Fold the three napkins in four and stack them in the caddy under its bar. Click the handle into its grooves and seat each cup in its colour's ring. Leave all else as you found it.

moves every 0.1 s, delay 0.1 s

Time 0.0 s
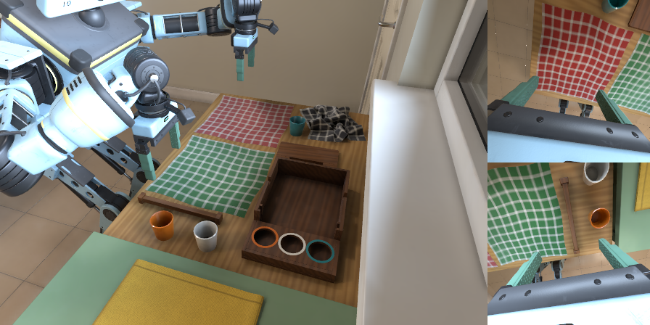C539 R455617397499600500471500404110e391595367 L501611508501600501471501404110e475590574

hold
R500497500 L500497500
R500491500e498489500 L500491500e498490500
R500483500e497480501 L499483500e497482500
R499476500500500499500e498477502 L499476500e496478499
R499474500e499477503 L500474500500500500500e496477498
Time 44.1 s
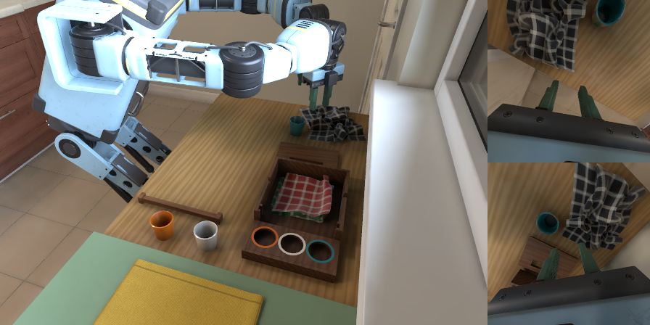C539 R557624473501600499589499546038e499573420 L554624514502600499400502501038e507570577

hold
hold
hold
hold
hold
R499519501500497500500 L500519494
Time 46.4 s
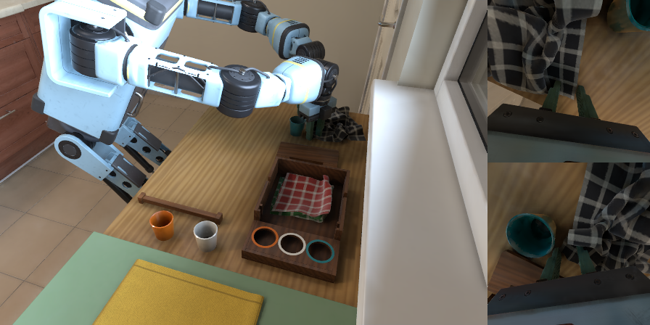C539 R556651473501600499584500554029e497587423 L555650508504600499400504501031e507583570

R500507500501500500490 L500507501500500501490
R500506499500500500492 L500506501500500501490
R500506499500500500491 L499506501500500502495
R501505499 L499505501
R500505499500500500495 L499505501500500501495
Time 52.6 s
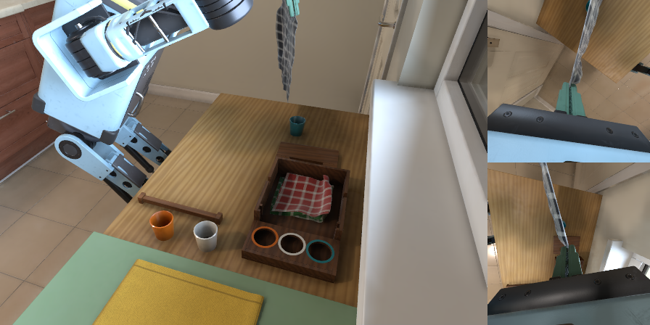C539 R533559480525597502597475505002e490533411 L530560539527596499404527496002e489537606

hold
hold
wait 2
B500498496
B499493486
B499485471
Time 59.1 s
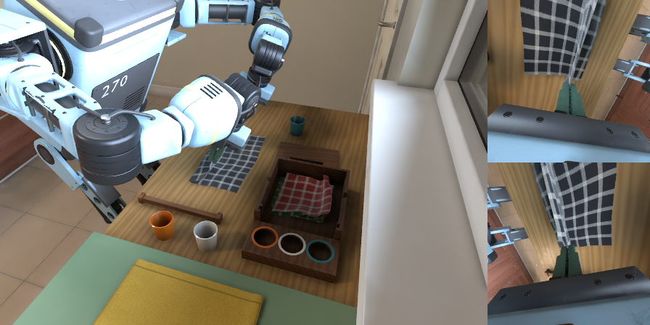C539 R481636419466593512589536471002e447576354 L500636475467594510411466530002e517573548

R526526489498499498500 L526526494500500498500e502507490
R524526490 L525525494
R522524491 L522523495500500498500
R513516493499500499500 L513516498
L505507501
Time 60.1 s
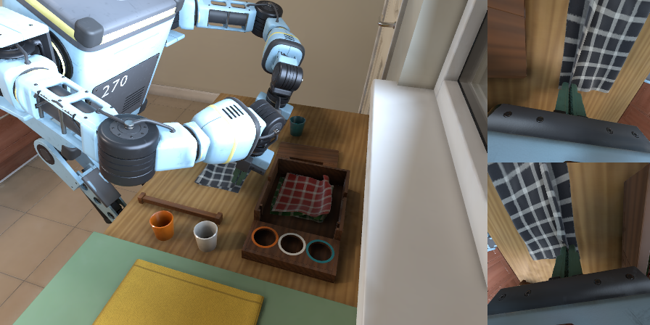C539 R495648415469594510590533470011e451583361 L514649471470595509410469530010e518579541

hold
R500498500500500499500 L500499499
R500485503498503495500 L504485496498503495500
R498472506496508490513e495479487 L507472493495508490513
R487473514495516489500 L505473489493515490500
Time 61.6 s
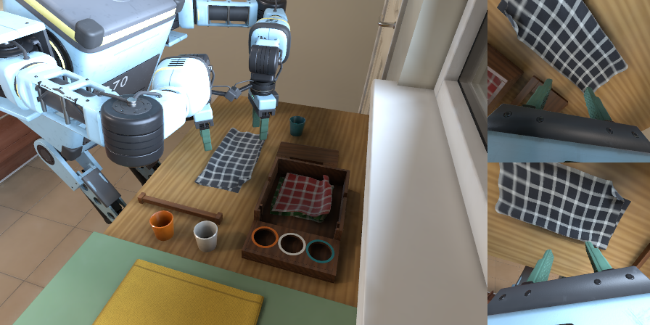C539 R474635442506600500519499402062e455575364 L511635452498600498481501598062e521571531

R514509519501529500500e510509521 L485509480501529500500
R513510515500527500500e508510518 L487509485501527500500
R512509512500524500500e506508515 L489508489500524500500
R507506506500514500500 L494506494499514500500
R502502502500505500500 L498502498500505500500
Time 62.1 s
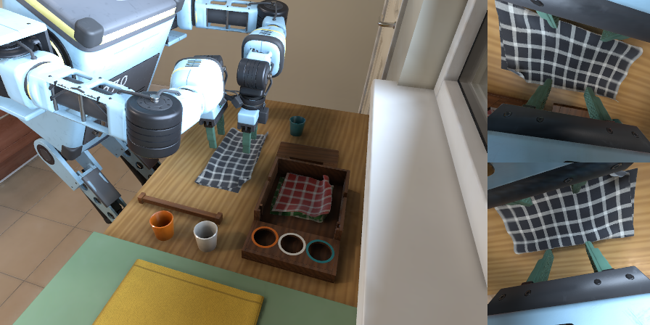C539 R481639451506600498470499405062e460579375 L504640443497600501530500595062e521573519

hold
hold
R501510497 L501510497
R503520494 L502520494
R503523494 L502523494
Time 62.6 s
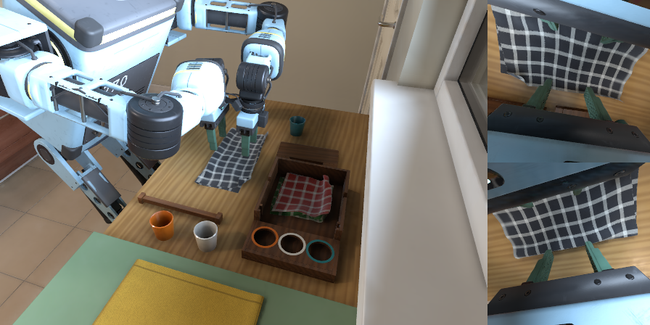C539 R481643450506600497469499405062e460580375 L504643442497600501531500595062e521574517

R502520496 L502520496
R500516498500501500500 L501517498
R500513499500501500490 L500513499499501500489
L500507500
R501503500501500500490 L500506501500500500490
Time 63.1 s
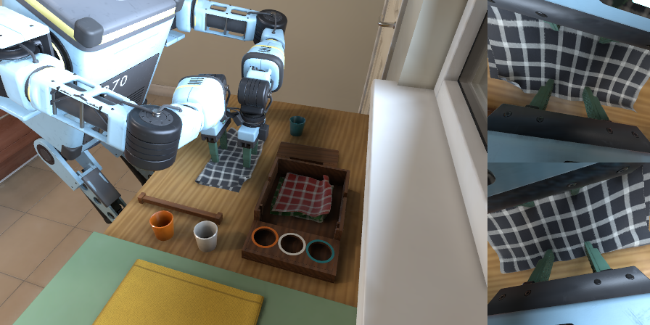C539 R482651448506600497468499405052e458586375 L504650441498600501532500595052e520580515

R501504500501500500490 L500506500500500500490
R501504500500500500490 L500506500500500501490
R500504500500500500490 L500506501500500501490
R500503500501500499490 L500506501500500501490
R500504500501500500490 L500506501500500501490
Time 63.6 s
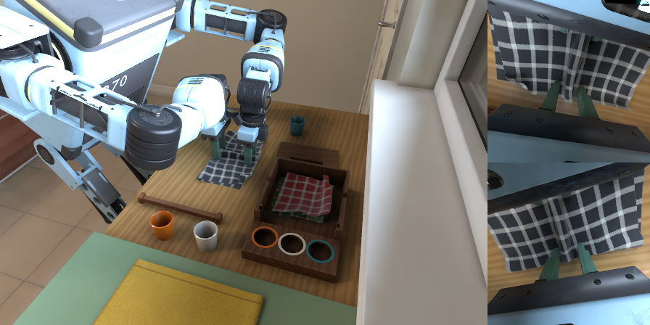C539 R482651448506600497468499405030e458586375 L504650441498600501532500595028e520580515

R501504500500500500490 L500506501500500501490
R501504500500500500490 L500506501500500501490
R501503500500500500490 L500506501500500501491
R500503499500500500493 L500505501500500501493
R500502500501500500494 L500505501500500501494
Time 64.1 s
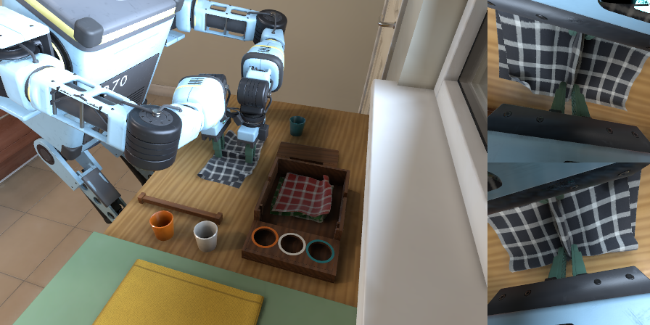C539 R482651448506600497468499405008e458586375 L505650441498600501532500595011e520580515

L500505500500500500494
R500502500500500500500 L500504500500500500495
L500504501500500501495
hold
R500502500500500500490
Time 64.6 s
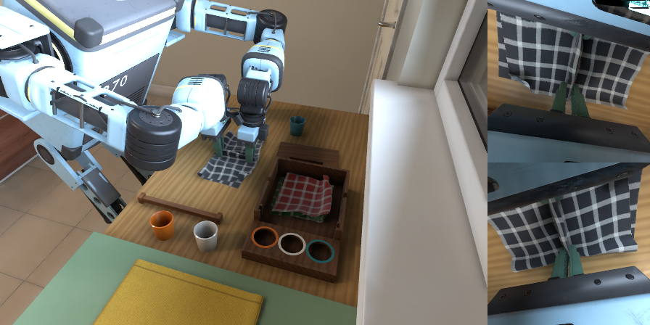C539 R482651448506600498468500405005e458586375 L504650441498600501532500595010e520580515

hold
hold
R500481500e502487498 L500484500
R500461499500499500500e504476496 L501463500500499500500
R501454495500494500500e502472492 L502454499500494500500e503473503
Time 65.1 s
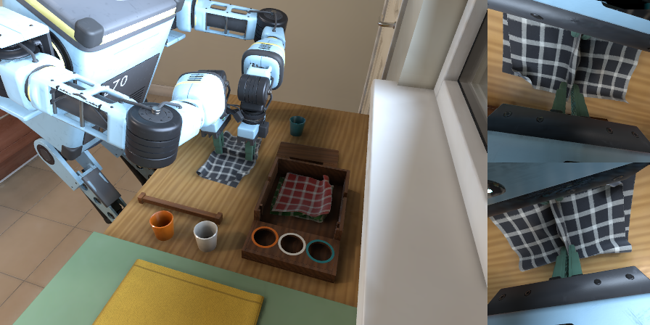C539 R482645448506600498468500405003e458584374 L505646440497600501532500595010e520579515

R501459489500489500500 L501458499500489500500
R504464481500481500500 L503464496500481500500
R505471474500474500500 L504471495500474501500
R505474470500471500500 L505474494500470501500
R506475469499469500500 L504476494500469500500
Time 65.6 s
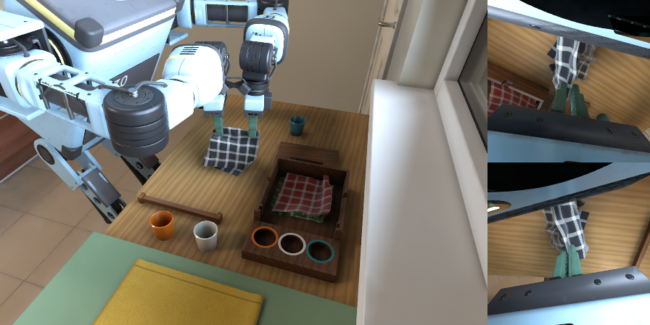C539 R484626439506600500501500400003e456572366 L506626439497600499499501600010e521568516

R507479469499468500500 L503479492500469500500e499485494
R509484468499469500500 L502484489499469501500
R512492466499469499500 L501491485499469501500
R515497465499468499500 L499497482500469501500
R517500464499469500500 L499500480500469500500
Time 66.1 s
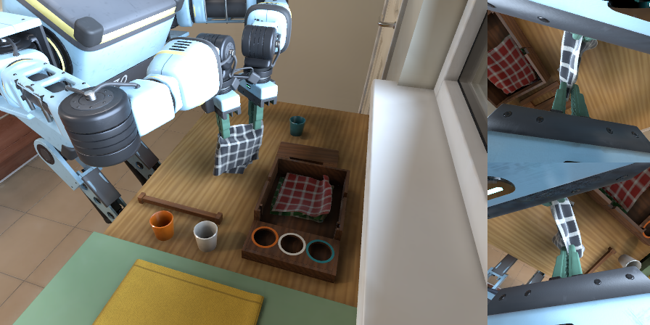C539 R489617421506600502556499417003e447566353 L507617433498600496444502583010e521562513

R517501464499469500500e487498487 L499501480499469500500
R517501464499469499500 L499501480499470500500
R519502466499471499500 L502502481499472500500e496496482
R525505470499477499500 L512506482499477499500
R532509474499484498500 L524509483499484498500
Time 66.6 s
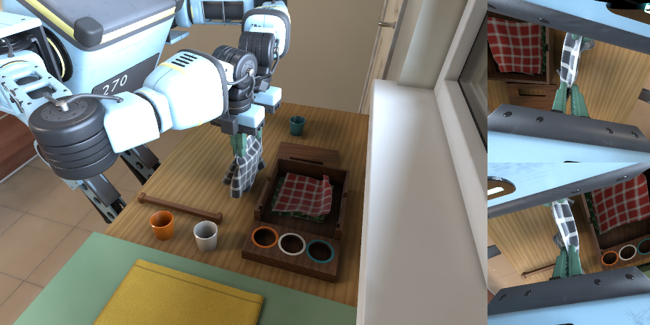C539 R499618402503600504591499459003e440567346 L507618422501600494409503541010e519562503

R538514480498492496500 L534514484499492497500
R543517483498497495500 L542517485498498496500
R544519484498499495500e517505517 L544520487498500495500
R544521485498500495500 L544522487498500495500
R542522486498501494500 L541525488499500495500e494511485
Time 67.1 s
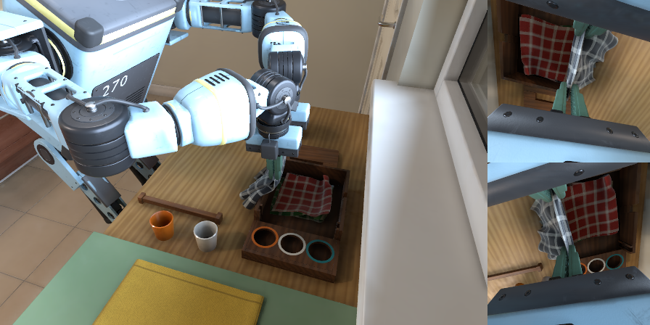C539 R521626392509600503595493469003e446570352 L527626414507599492405510530009e517566497

R539524487498500494500 L539525489499501494500
R534525488497500494500 L535526490499501494500
R531526489497500494500 L532527492498500494500
R528524490498501494500 L529525493498500494500
R524521491498501494500 L524522494499501494500
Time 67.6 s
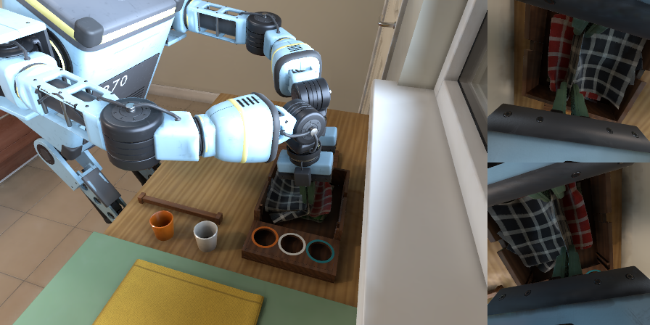C539 R539639387518598500594483470003e454577364 L546639407516598488406519530009e514574488

R515512494 L515514497
hold
L502500502500500499500
hold
hold
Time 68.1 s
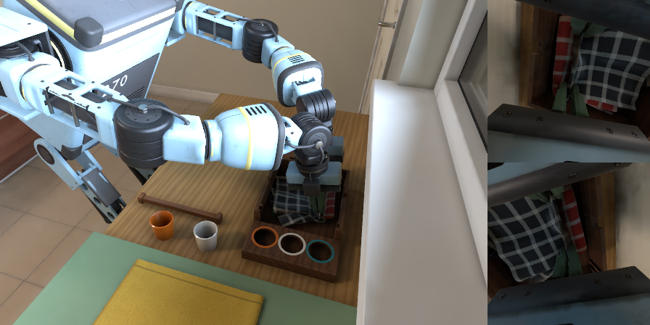C539 R544644385522598498593479470003e457580369 L551644406520597487407523530009e511578484

hold
R500500500500500500515 L501500501501500500510
R502499500499500499522 L502500500500500499515
R510496498498500493500 L509497496498501494500
R516491497496500489532 L514492495497501489510
R507479498 L508479498e505485508
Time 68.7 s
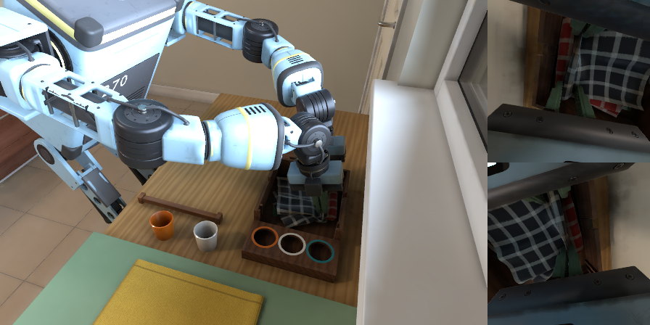C539 R547643384528596496591472471003e457580369 L554643405526595486409529530031e511578484

R495468502500501499500 L496467503500500499500e507478511
R484467504502504503500 L488463512501499504500e510476517
R476474505502507505500e492482484 L483467522502499506500
R468484504502513506500e488486481 L481474534502498507500
R462492504502517505500e485492479 L480480544502497506500
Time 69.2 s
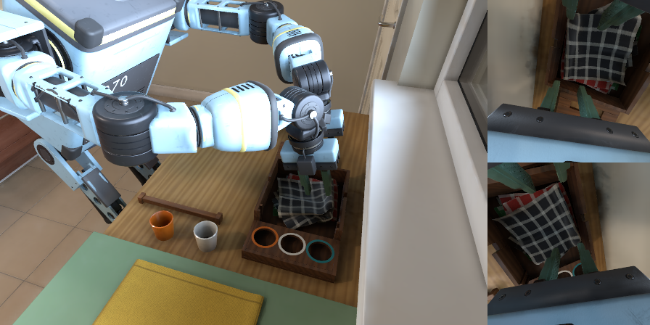C539 R541628385527596494589473463035e453573362 L549627411525596487408528529034e516567492

R458500504502519505500e482497478 L479486551502496506500
R457502504502521504500e482499479 L479489553502496505500
R456505504503521504500e483501481 L479492555503496505500
R456505504503521504500 L478492554503496506500
R456505504503521504500 L478493554502496506500
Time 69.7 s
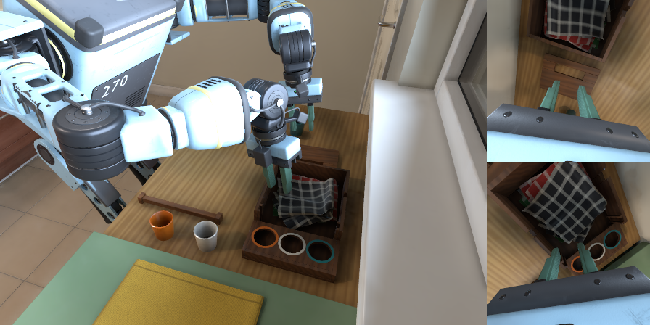C539 R518628387518598489571480432035e444571350 L539620439518598491404519522034e521561518

R456506505503522504500 L478495555502496506500
R456505505503522504500 L479495555503496506500
R456505505503521504500e482503486 L478496555503496505500
R455506505504521503500e481502486 L478497555503496505500
R455507506504522503500 L478497554502496506500e482500548
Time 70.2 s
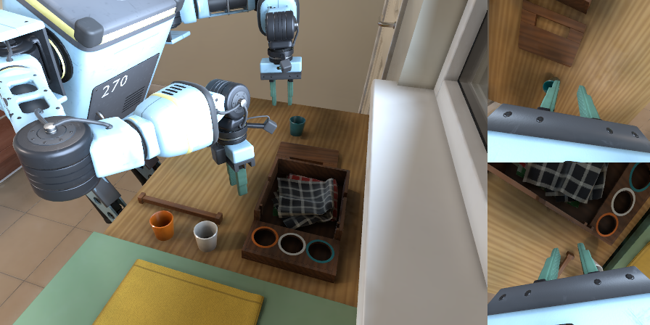C539 R495631389508599489540486409035e435573342 L527617468509599496402510516034e518560545

R454508506504523503500 L480498551502497506500e480499544
R452508506504524503500 L482500546502497505500
R448509506505525502500 L485503536502497504500
R445510506505527502500 L488505528502498503500
R445512507505528501500 L492510519
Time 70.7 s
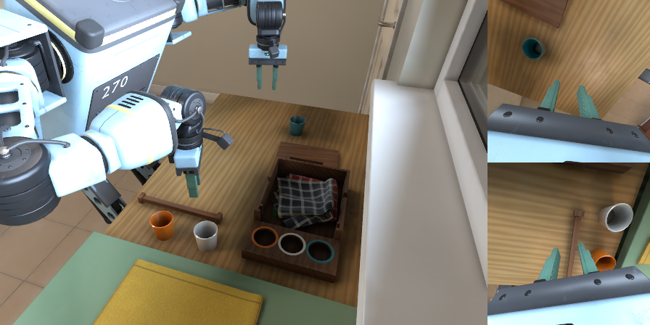C539 R469635392502600495497495400035e421576334 L518617492501600499400501510034e507561568

R449513507505526501500e464508489 L496513511501499501500
R467508504504516501500 L498510505
hold
R499501501
hold
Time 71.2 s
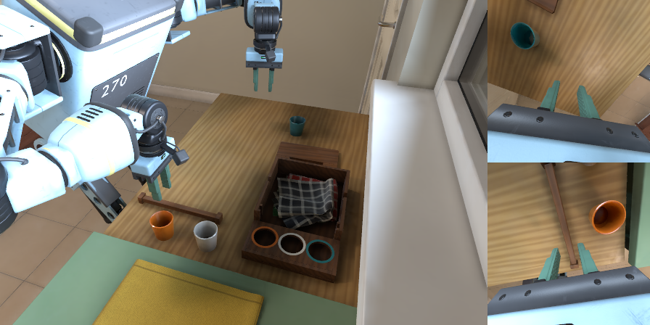C539 R451639393500600500467500406035e407580329 L516622496500600500400500509034e504563573

R504498499499498500506 L502499497500500500507
R520488497498488499500 L508500482499501498500
R538477496497477497504 L515502466499502496504
R547476495496472497500 L518503457499503496500
R549481495496471497500 L518503455498503496500
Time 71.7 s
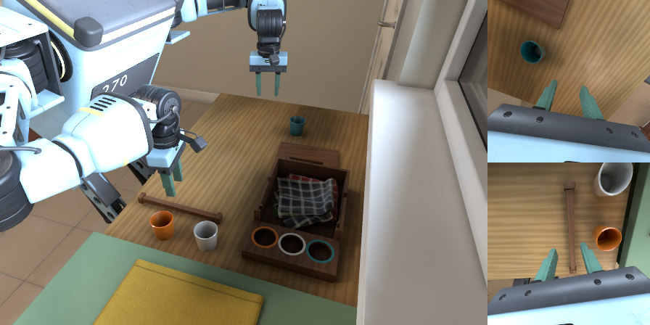C539 R462632392503600497489498401044e412577330 L520622486503600499401504511044e509562566

R549486495496471496500e527487511 L518503455498502495500
R550490495496470495500 L519502455498502495500e516499458
R551492495496470496500 L519502454498503495500e513497459
R550493495495470496500 L519502454497503495500e510498460
R551495496495470495500 L520503454497503495500
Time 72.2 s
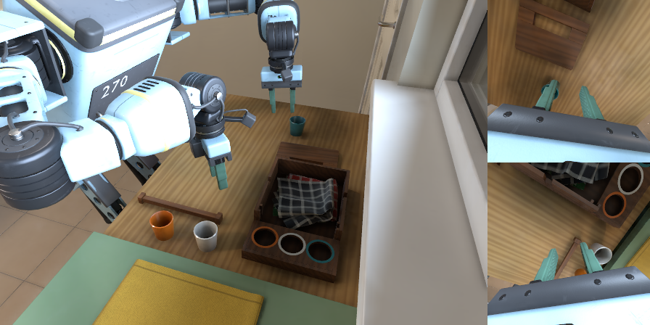C539 R489626390511599494543490410044e427571337 L530623461512599496402512515044e519562544

R551499496496469496500 L519504454498503495500
R553500495496469496500 L520504452498503495500
R553503495496470495500 L520505452498502495500
R552505496496471495500 L520505452498502495500
R552506496496472496500e524501523 L520506453498503495500e495503455
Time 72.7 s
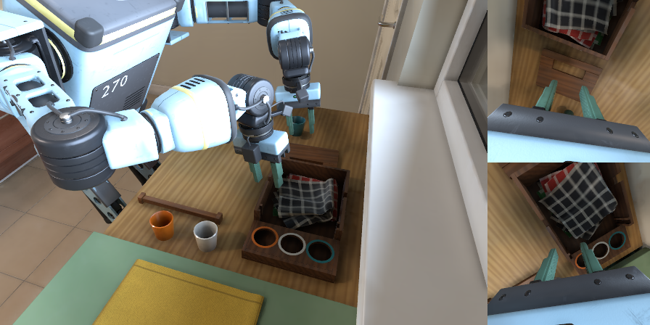C539 R517626388521598496584480449044e439571346 L541625436520598492404521519044e521564520

R550507496496477496500e525501526 L519508455498502496500
R547509496497484497496e524504529 L518510457498501497496
R543513496498492498500 L516514461499501498500
R539513496499497498500 L515515465
R526510498 L510512477
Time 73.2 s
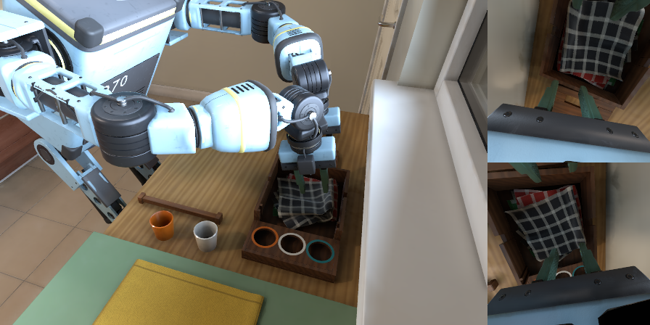C539 R542630387525597499594476478040e453573361 L550630412524596489406526522040e517568495

hold
R501501499 L501500500
hold
R500501500500500500497 L501501500500500499497
R502503498503500499500 L502505494497501499500
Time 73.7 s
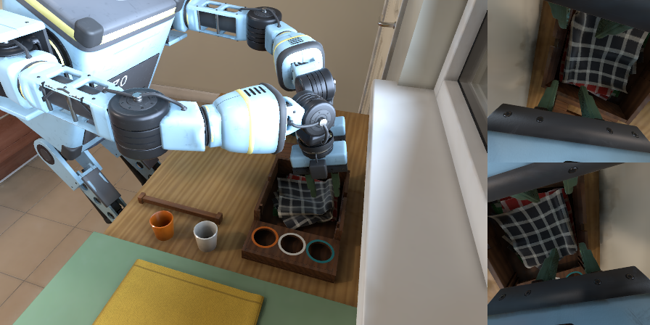C539 R547632386526597499594475478040e457574368 L552632408525596489406527522040e514571488

R504506497506499496497 L501510487493503500500
R504510495507499496500 L501513486492503500500
R503511496506499497500 L501513488493503500500
R502512498504500498500 L501512493495502500500
R501513500 L501513497498501499497
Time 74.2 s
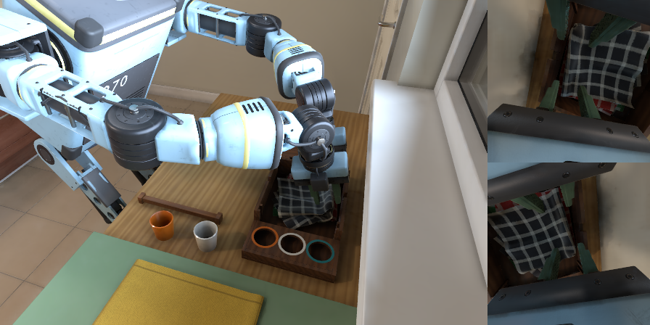C539 R548636385531595509593472477035e455578366 L552638403524594477407529523037e514575488

R501514500500500499500 L500513499499500499497
R500514500500500499493 L499513500500500500493
R500511500 L501508500
R500504500500500500486 L501503499500500500492
hold
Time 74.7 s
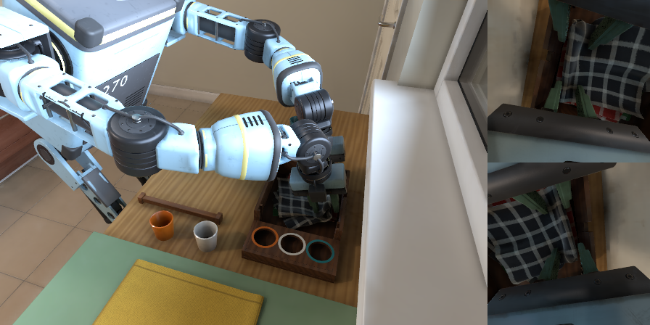C539 R549643385532594510593471476035e455582366 L553644402525594476407530523021e513579487

R500500500500500500479 L501499500500500500493
R501500500
R501500500500500500494 L501499500500500500495
L501500500
R501500500500500500495 L502500500500500500495
